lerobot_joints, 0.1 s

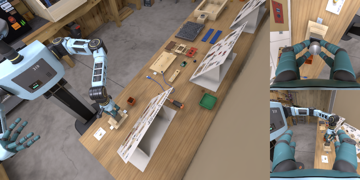R joints 29 38 2 102 129 -92 36, 425 -173 364, -12 99 -7, 99 12 5, 112, tips 19 -66 131, 19 66 131, -19 66 131, -19 -66 131. L joints 91 31 -96 78 -88 85 -114, 550 150 134, 0 0 -100, -95 -33 0, 24, tips 18 20 131, 19 -20 131, -19 -20 131, -19 20 131. Torso joints 753. Base. Camera 983 73 861, -48 31 -82, 74 65 -18
{"right_j1.pos": 28.5, "right_j2.pos": 37.8, "right_j3.pos": 1.9, "right_j4.pos": 102.0, "right_j5.pos": 128.6, "right_j6.pos": -91.9, "right_j7.pos": 35.6, "right_grip.pos": 100, "right_thumb_x.pos": 18.6, "right_thumb_y.pos": -65.8, "right_thumb_z.pos": 131.2, "right_index_x.pos": 18.6, "right_index_y.pos": 65.7, "right_index_z.pos": 131.2, "right_middle_x.pos": -18.6, "right_middle_y.pos": 65.7, "right_middle_z.pos": 131.2, "right_ring_x.pos": -18.6, "right_ring_y.pos": -65.7, "right_ring_z.pos": 131.2, "left_j1.pos": 90.7, "left_j2.pos": 31.1, "left_j3.pos": -95.7, "left_j4.pos": 78.2, "left_j5.pos": -88.4, "left_j6.pos": 84.6, "left_j7.pos": -114.0, "left_grip.pos": 21, "left_thumb_x.pos": 18.4, "left_thumb_y.pos": 20.0, "left_thumb_z.pos": 131.0, "left_index_x.pos": 18.6, "left_index_y.pos": -19.9, "left_index_z.pos": 130.9, "left_middle_x.pos": -18.6, "left_middle_y.pos": -19.7, "left_middle_z.pos": 131.0, "left_ring_x.pos": -18.6, "left_ring_y.pos": 19.8, "left_ring_z.pos": 130.9, "t1.pos": 753.4, "forward.pos": 0.0, "left.pos": 0.0, "turn_left.pos": 0.0}

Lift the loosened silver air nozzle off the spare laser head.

{"right_j1.pos": 28.5, "right_j2.pos": 37.8, "right_j3.pos": 1.9, "right_j4.pos": 102.0, "right_j5.pos": 128.6, "right_j6.pos": -91.9, "right_j7.pos": 35.7, "right_grip.pos": 100, "right_thumb_x.pos": 18.6, "right_thumb_y.pos": -65.8, "right_thumb_z.pos": 131.2, "right_index_x.pos": 18.6, "right_index_y.pos": 65.7, "right_index_z.pos": 131.2, "right_middle_x.pos": -18.6, "right_middle_y.pos": 65.7, "right_middle_z.pos": 131.2, "right_ring_x.pos": -18.6, "right_ring_y.pos": -65.7, "right_ring_z.pos": 131.2, "left_j1.pos": 90.7, "left_j2.pos": 31.1, "left_j3.pos": -95.6, "left_j4.pos": 78.1, "left_j5.pos": -88.5, "left_j6.pos": 84.7, "left_j7.pos": -118.5, "left_grip.pos": 21, "left_thumb_x.pos": 18.1, "left_thumb_y.pos": 19.9, "left_thumb_z.pos": 131.0, "left_index_x.pos": 18.6, "left_index_y.pos": -20.4, "left_index_z.pos": 130.6, "left_middle_x.pos": -18.6, "left_middle_y.pos": -19.7, "left_middle_z.pos": 131.0, "left_ring_x.pos": -18.6, "left_ring_y.pos": 19.5, "left_ring_z.pos": 130.8, "t1.pos": 753.4, "forward.pos": 0.0, "left.pos": 0.0, "turn_left.pos": 0.0}
